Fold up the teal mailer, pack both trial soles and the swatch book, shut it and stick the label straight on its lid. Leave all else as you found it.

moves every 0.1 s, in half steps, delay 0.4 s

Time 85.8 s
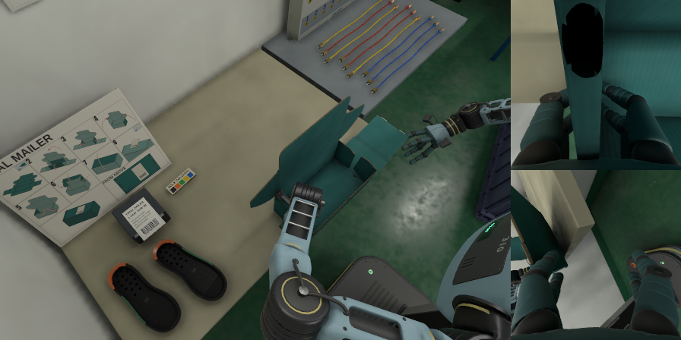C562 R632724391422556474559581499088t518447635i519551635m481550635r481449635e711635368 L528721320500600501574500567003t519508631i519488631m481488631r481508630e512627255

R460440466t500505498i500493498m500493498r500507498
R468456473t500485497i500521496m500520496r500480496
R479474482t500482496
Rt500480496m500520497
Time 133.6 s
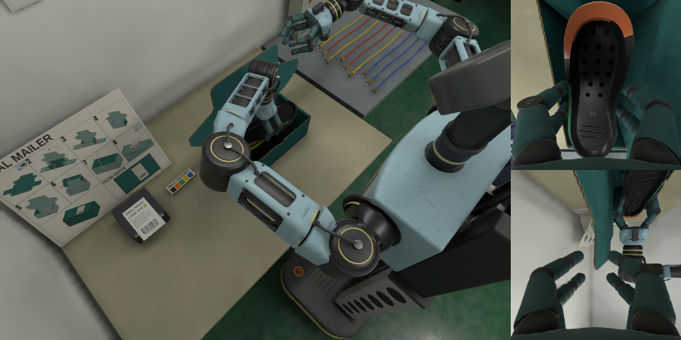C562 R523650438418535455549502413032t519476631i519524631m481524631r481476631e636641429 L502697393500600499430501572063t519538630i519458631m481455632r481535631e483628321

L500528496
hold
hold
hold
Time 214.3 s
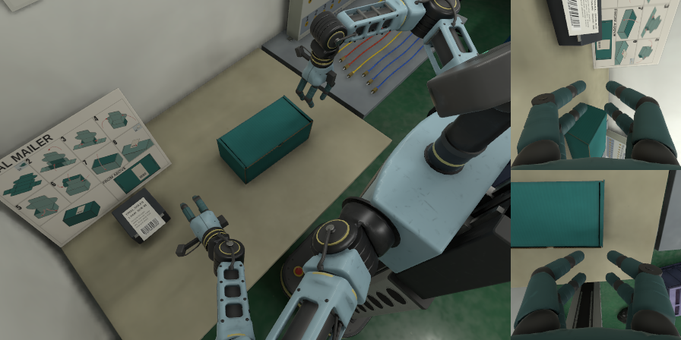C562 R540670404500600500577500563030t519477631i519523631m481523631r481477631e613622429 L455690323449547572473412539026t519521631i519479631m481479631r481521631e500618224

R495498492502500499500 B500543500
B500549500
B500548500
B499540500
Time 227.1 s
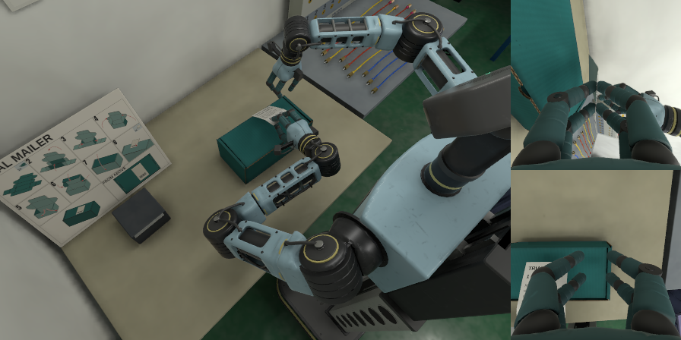C562 R519681424490599512577500563030t519477631i519523631m481523631r481477631e601628413 L516680390453531583485405527000t519507630i519495631m481494631r481506631e481673300

R492500491 L497534502
R482504483 L498536501
R467508471 L502532499495500496500
R456512461 L501526497488500493500
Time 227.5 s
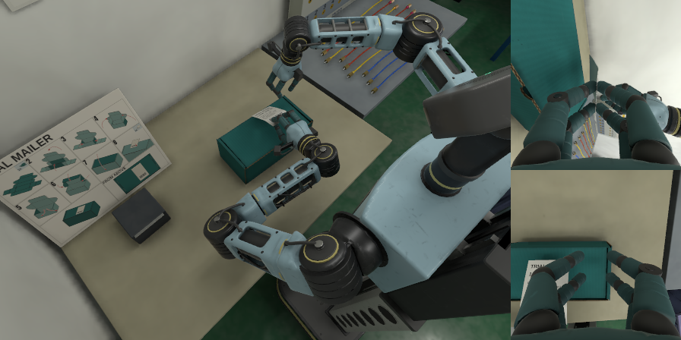C562 R519681424490599512577500563030t519477631i519523631m481523631r481477631e601628413 L516683391453531583485405527000t519507630i519495631m481494631r481506631e481674299

R446514456 L502520496484500489500
R441516452 L501518497482502490500
R441520452 L503514498485502491500
R445526454 L502510499488500493500
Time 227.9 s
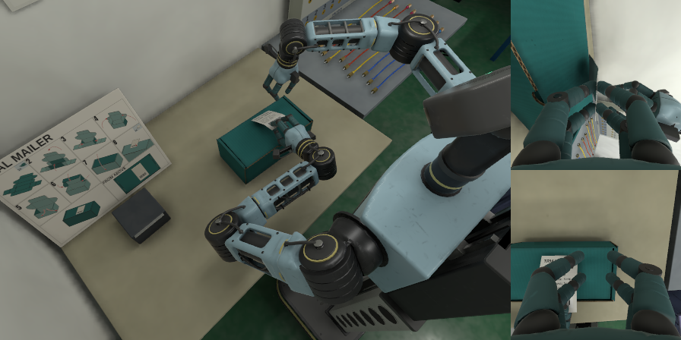C562 R514683420490599512577500563030t519477631i519523631m481523631r481477631e596628412 L516688391453534582483406530000t519507630i519495631m481494631r481506631e482675298

R460542464 L503506498492500495500
R476556477
R491554489
R498544497
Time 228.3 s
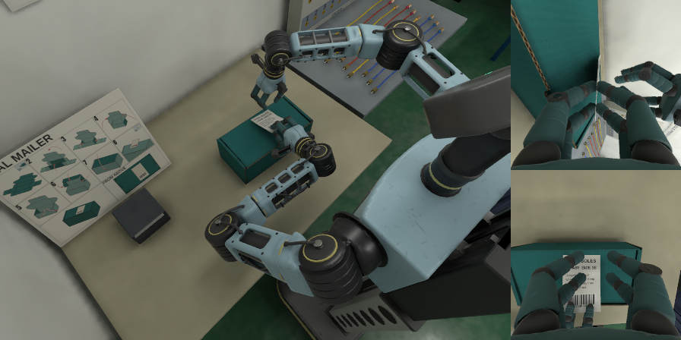C562 R505685413490599512577500563030t519477631i519523631m481523631r481477631e589629408 L516691391456543579479410537000t519507630i519495631m481494631r481506631e482675298

R502528499
R502520499
R502512499
R502510499500500500500
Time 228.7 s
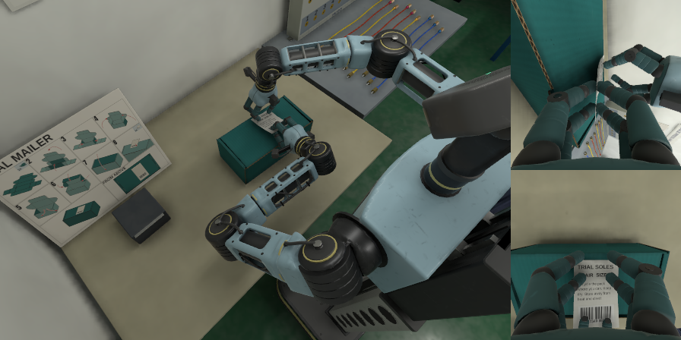C562 R501695410490599512577500563030t519477631i519523631m481523631r481477631e583634405 L516692391456546578478411540000t519507630i519495631m481494631r481506631e482675299

Rr500499501
Rr500498501 Lt500495498i500508496m500509496r500490495
L502496499t500498500i500503499m500503499r500496499
Lt500501500i500499500m500499500r500501500
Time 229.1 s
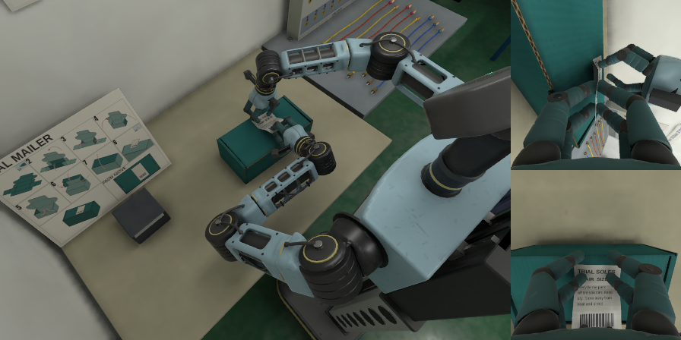C562 R501696410490599512577500563030t519477631i519523631m481523631r481478630e583635405 L516692391456545578478411540000t519507630i519495631m481494631r481506631e482675299

Lt500503500i500497500m500497500r500503500
Rr500497501 Lt500505500i500495500m500495500r500505500
Lt500509500i500489500m500490500r500509500
Rr500497502 Lt500506500i500491500m500489500
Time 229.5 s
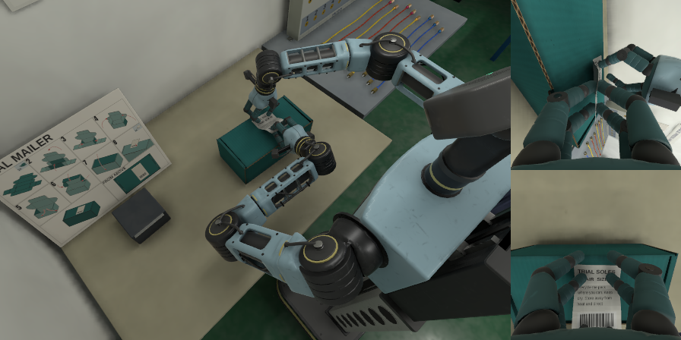C562 R501696410490599511577500563030t519477631i519523631m481523631r481478630e583635405 L516692391456545578478411540000t519508631i519494631m481494631r481507631e482675299

L500500500t500503500m500490500r500505500
Rm500501501 Li500498500m500493500
Rr500496502
hold
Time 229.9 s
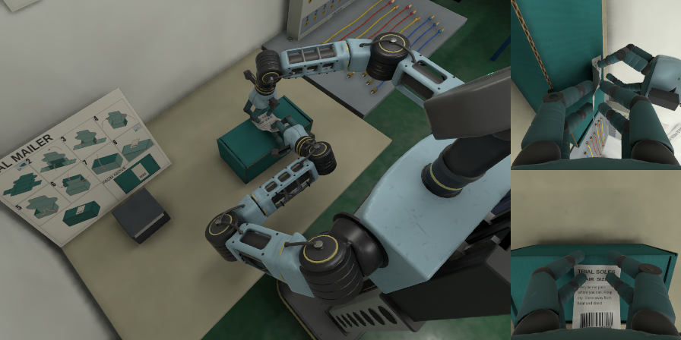C562 R501696410490599511577500563030t519477631i519523631m481523631r481478630e583635405 L516691391456545578478411540013t519516631i519486632m481486631r481514631e482675299

L500498500m500499500
L500496500m500501500
Rr500495502 Lm500502500
L502496499m500503500
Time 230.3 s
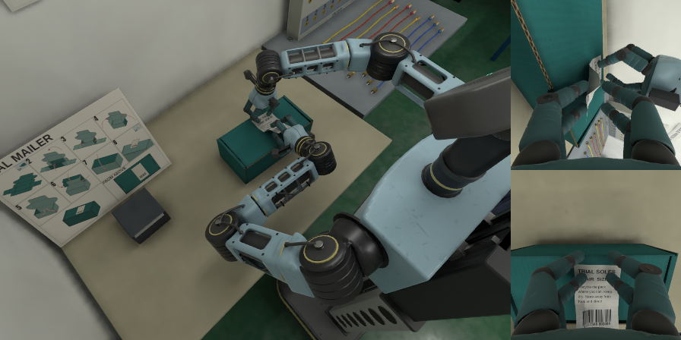C562 R501696410490599511577501563030t519477631i519523631m481523631r481478631e583635405 L516691391456545578478411540016t519516631i519483632m481480631r481516631e482675299

L506498494
L511496488m500503500
L519496478m500503500
Rr500494502 L527494468
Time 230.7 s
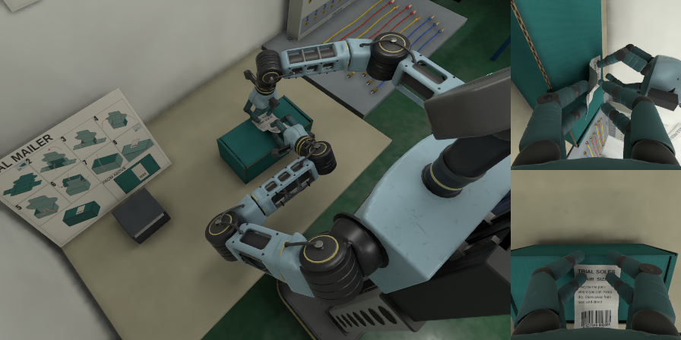C562 R501696410490599511577501563030t519477631i519523631m481523631r481478631e583635405 L516691391456545578478411540016t519516631i519483632m481481631r481516631e482675299

L536494460m500505499
L539494454m500505499
L553486438492500495500m500505498
L564480426485500491500m500504498
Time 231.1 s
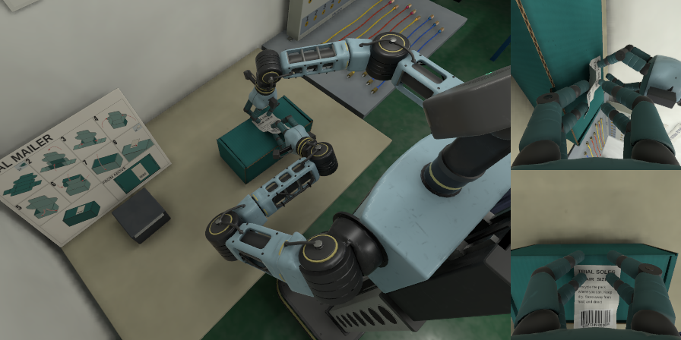C562 R501696410490599511577501563030t519477631i519523631m481523631r481477631e583635405 L518691388456545578478411539016t519516631i519483632m481481632r481516631e483676299

L552482441485500491500
Rr500497501 L531490466490500495500
hold
Lm500499500
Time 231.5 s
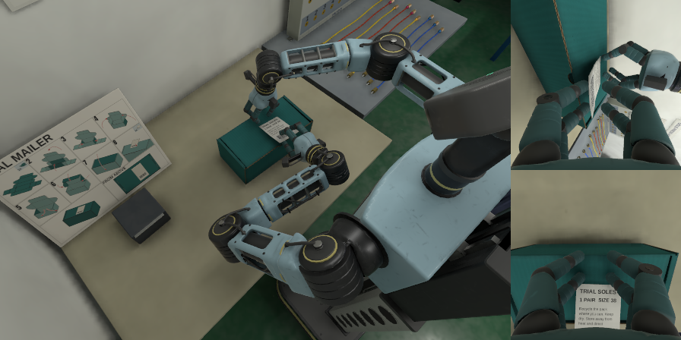C562 R501696410490599511577501563030t519477631i519523631m481523631r481476632e583635405 L526689379457548576476412542016t519516631i519483632m481486631r481516631e485678299

hold
Rr500498500 Lm500498500
Rm500502500
Lm500498501
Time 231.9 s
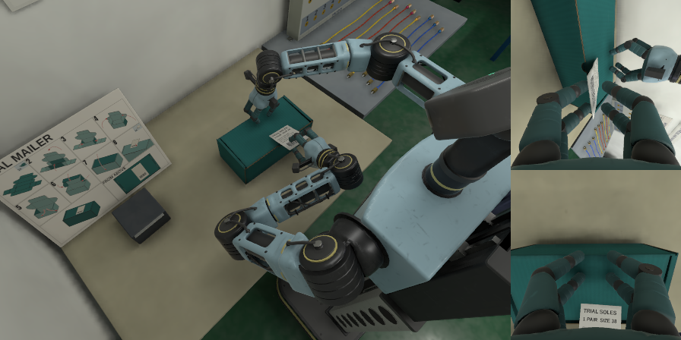C562 R501696410490599511577501563030t519477631i519523631m481523631r481476632e583635405 L529688375458553574474415546016t519516631i519483632m481487630r481516631e487679301

Rr500499501 L500500500
Rm500502501
R503508501r500499501
Rr500499501
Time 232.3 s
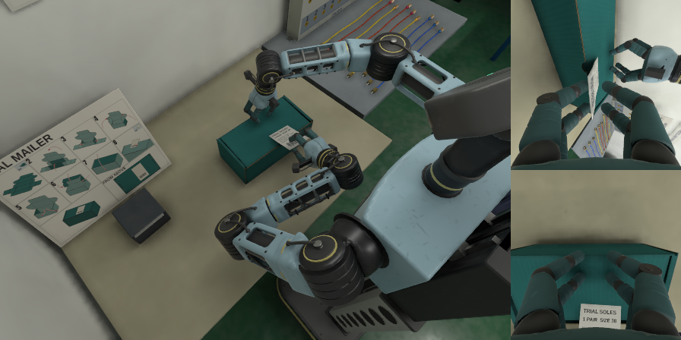C562 R501696410490599511577500563030t519477631i519523631m481523631r481475631e583635404 L529688375458553574474415546016t519516631i519483632m481485630r481516631e487679301

Rr500500501
hold
hold
R503498501 Lt500496501i500506500m500505500r500494500
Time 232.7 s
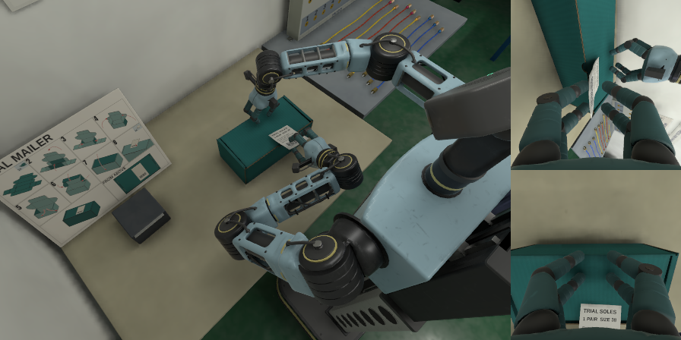C562 R501696410490599511577501563030t519477631i519523631m481523631r481476631e583635405 L529688375458553574474415546016t519516631i519483632m481484631r481516631e487679301

R503484501m500502501r500501501
R501464502 Lt500495500i500506500m500506500
R498442501m500500501r500501500 Lt500494500i500506500m500506500r500494500
R497430502m500499500r500501499 Lt500494500i500506500m500506500r500494500
R496428505 Lt500494500i500506500m500506500r500494500
R494440506m500499499 L502500499t500498499i500503499m500502499r500498499
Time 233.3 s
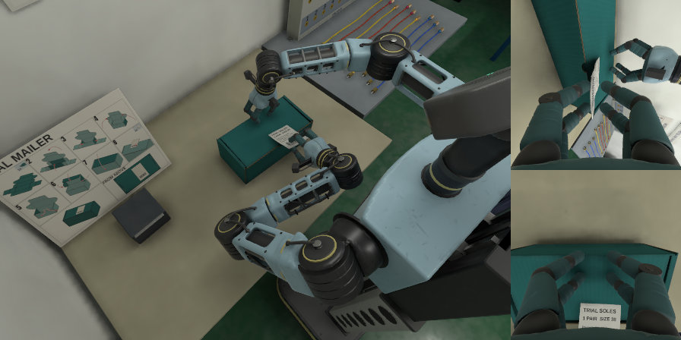C562 R501695410490599512577500563030t519477631i519523631m481524631r481476632e583634405 L529688375458553574474415546008t519513632i519488632m481487631r481512631e487679301

R496454505 Lt500496497i500507496m500506496r500494496
R497472502 Lt500494496i500512494m500511494r500489494
R500486500 Lt500492496i500513493m500512494r500488493
L500492500503498501500i500511494r500489495
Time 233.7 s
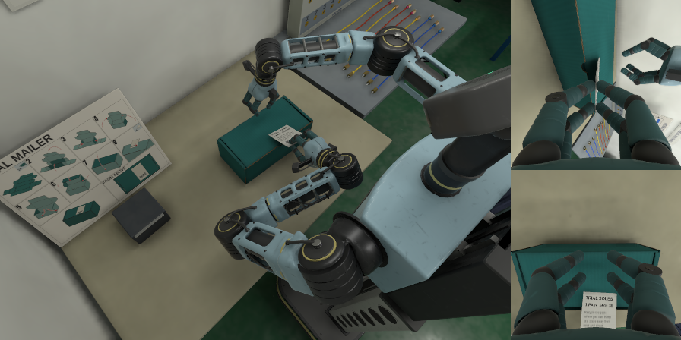C562 R500685411490599512577500563030t519477631i519523631m481524632r481477631e582629404 L529688375458553574474415546000t519507632i519493632m481492632r481507632e487679301

L498484501507496503500t500493497
L492478510512494504500
L486476519517492508500
L476480529520490509500
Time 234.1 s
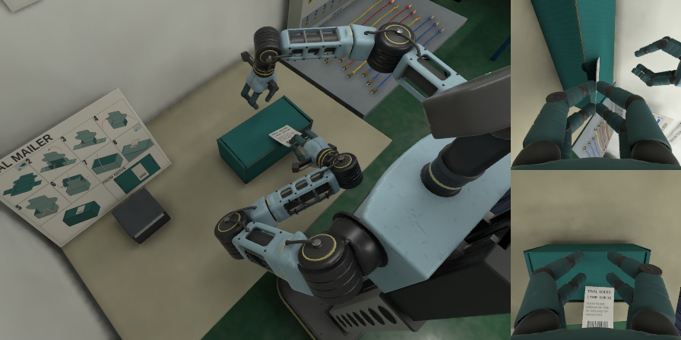C562 R499680411490599512577500563030t519477631i519523631m481523631r481477631e582627404 L529688375458553574474415546000t519506630i519494631m481493630r481505630e487679301

L470486535521490510500
L465490539519492507500
L464494540516494506500
L465494539509496504500
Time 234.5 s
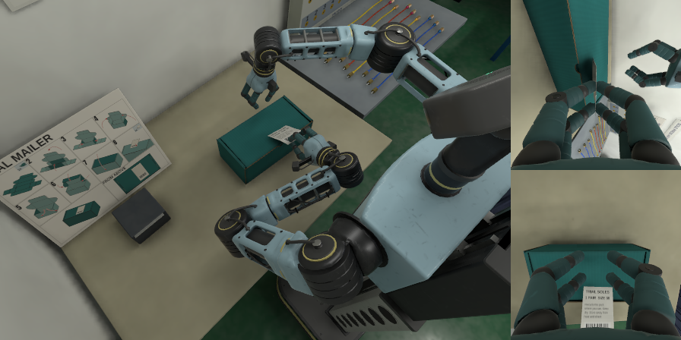C562 R500680411490599512577500563030t519477631i519523631m481523631r481477631e582627404 L527684377454547576475411539000t519506630i519494630m481494630r481506630e487678302

L466496536
L472496530
L479496523
hold
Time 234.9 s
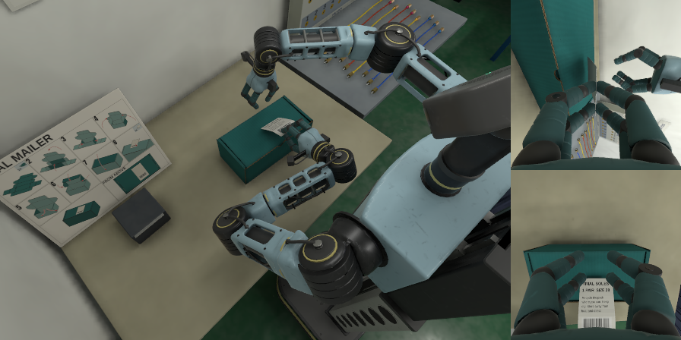C562 R500680411490599512577500563030t519477631i519523631m481523631r481477631e582627404 L521683384449537578477407529000t519506630i519494630m481494630r481505630e486676303

L496498505
hold
hold
hold
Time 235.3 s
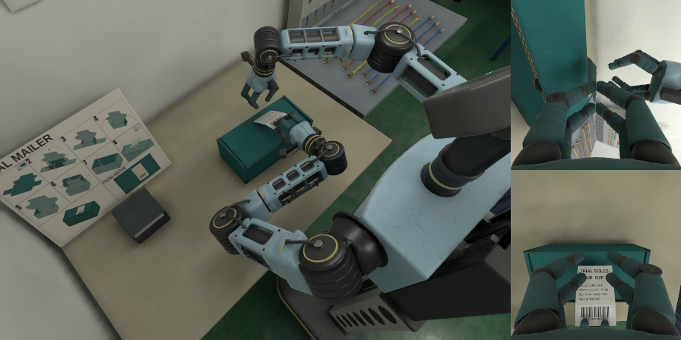C562 R500680411490599512577500563030t519477631i519523631m481523631r481477631e582627404 L517682389448536578478407528000t519506630i519494630m481494630r481505630e484675303

hold
hold
L502498496
hold
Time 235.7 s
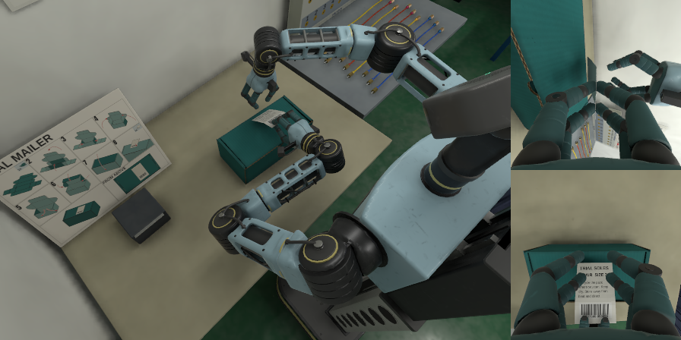C562 R500680411490599512577500563030t519477631i519523631m481523631r481477631e582627404 L516682390448536578478407528000t519506630i519494630m481494630r481505630e484675303

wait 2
L500504500
L499510503
L497518507
L497526507499498498500
L500532500495498496500
L506534494491500494500
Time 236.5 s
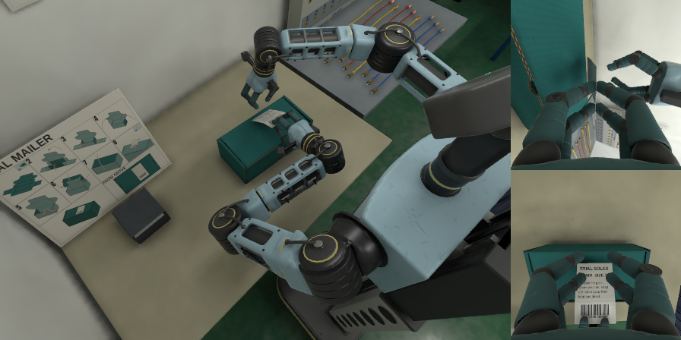C562 R500680411490599512577500563030t519477631i519523631m481523631r481477631e582627404 L516682390448536578478407528000t519506630i519494630m481494630r481505630e484675302

L505530492481500486500
L504526495474500478500
R506504494499500498500 L502520499468500473500
R511512488496500498500 L502518499468500473500
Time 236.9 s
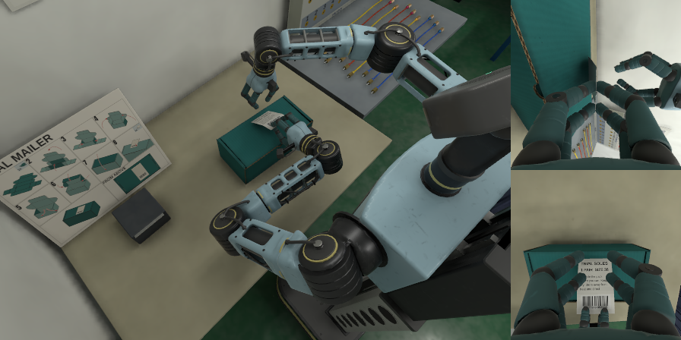C562 R500680411490599512577500563030t519477631i519523631m481523631r481477631e582627404 L516687390448538576476408530000t519506630i519494630m481494630r481505630e485676302

R519522478495500496500e506506506 L502514499472500478500
R526532469491500494500e512506507 L502510499478500483500
R530540462490500492500e510514508 L502504499486500490500
R530546462490500492500
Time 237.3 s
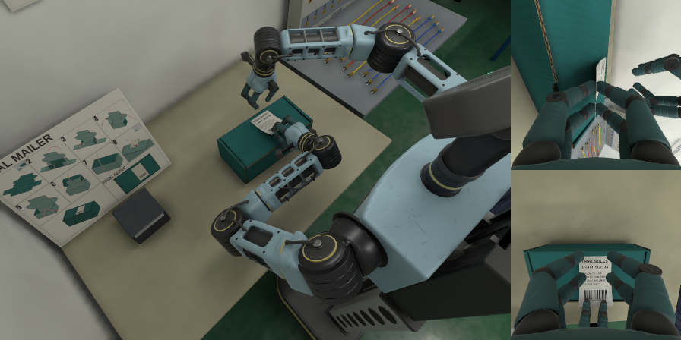C562 R500681411491599511577500563030t519477631i519523631m481523631r481477631e582628404 L516692390454556569464417544000t519506630i519494630m481494630r481505630e486677302

R524552471489500490500
R514558481490500492500
R506550491491500494500
R504538495
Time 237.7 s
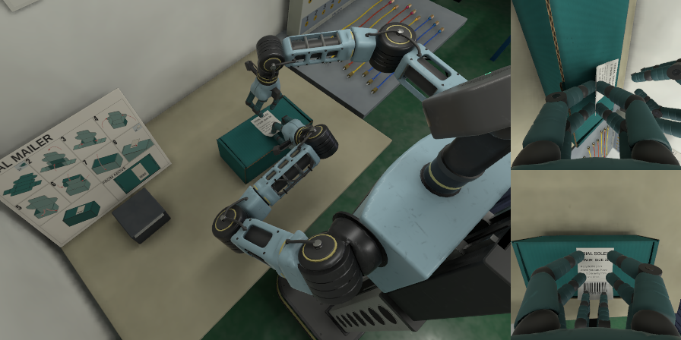C562 R504687406494600507577500563030t519477631i519523631m481523631r481477631e584629406 L516694390459566563458425551000t519506630i519494630m481494630r481506630e486676303

R503526498
R503520498
R502518499
R502518499
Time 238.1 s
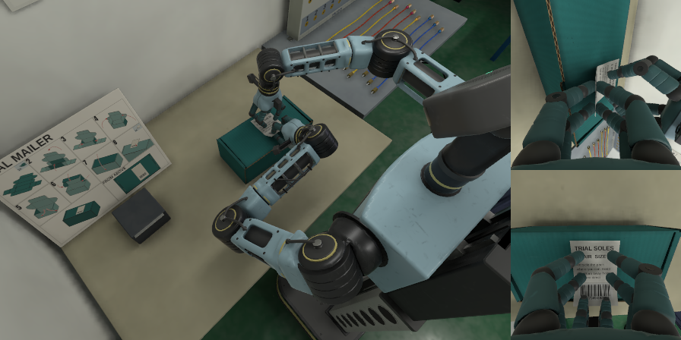C562 R506696403498600502577500563030t519477631i519523631m481523631r481477631e583634405 L516694390459566563458425552000t519506630i519494630m481494630r481506630e486676303

hold
Rr500499501
Rm500500501
hold
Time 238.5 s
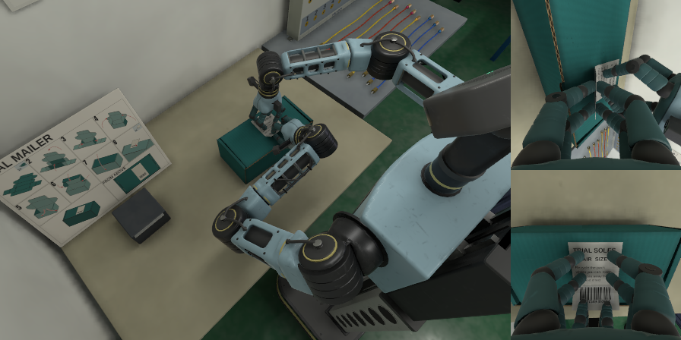C562 R506697403498600501577501563030t519477631i519523631m481523631r481478631e583635405 L516694390459566563458425552000t519506630i519494631m481493630r481506630e486676303

hold
Rr500498501
Rt499500501i500499501
hold
hold
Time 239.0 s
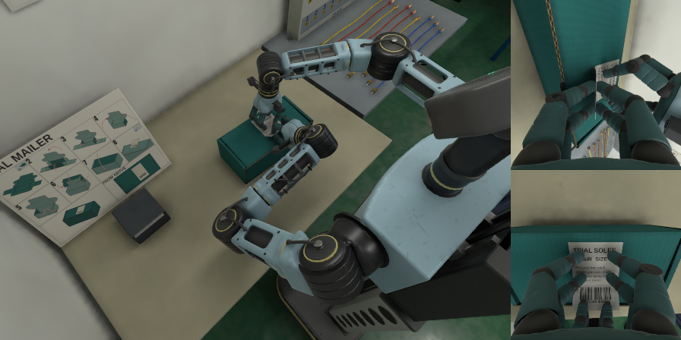C562 R506697403498600501577501563030t519477631i519523631m481523631r481478631e583635405 L516694390459566563458425552000t519506630i519494631m481493630r481506631e486676303

Lt500497498i500506497m500506497r500494497
Rr500498501 Lt500501500i500501500m500501500r500499500
Lt500502500i500498500m500498500r500502500
Lt500504500i500496500m500496500r500504500
Rm500500501 Lt500508500i500491499m500492499r500509499
Rr500497501 Li500492499m500492500r500509500
